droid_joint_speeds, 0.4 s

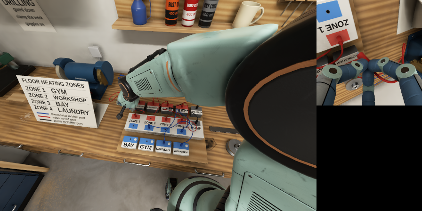R joints -49 17 112 -3 20 1, 362 424 199, 28 38 -88, 58 66 47, 1, tips 0 -10 147, 8 2 143, -7 2 143. Torso joints 313. Base. Camera 41 218 675, 57 7 -82, 13 -99 0

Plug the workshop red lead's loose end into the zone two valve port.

[0.40, -0.19, 0.42, 2.02, -0.19, -2.68, 1.00, 0.000, 0.000, 0.000, 0.000, 0.000, 0.000, 0.000, 0.000, 0.000, 0.000, 0.000, 0.000, 0.000]
